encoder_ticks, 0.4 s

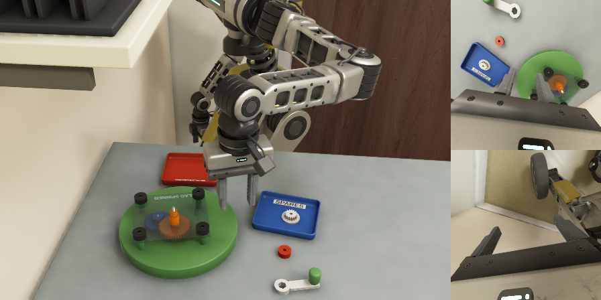R joints -42 9 -1 83 9 -41 0, 42 -271 459, 0 0 -100, 0 100 0, 110. L joints 111 91 -102 84 -92 99 -110, 347 575 967, 0 1 -100, 97 -22 0, 42. Torso joints 377. Base. Camera 660 1136 1532, -37 -73 -58, -89 45 0
1572,2153,2033,2990,2153,1583,2050,110,3307,3079,888,3006,1003,3170,801,42,377,0,0,2048

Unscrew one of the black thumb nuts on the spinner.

1572,2153,2033,2990,2153,1583,2050,110,3266,3034,909,3177,1044,3149,556,42,377,0,0,2048
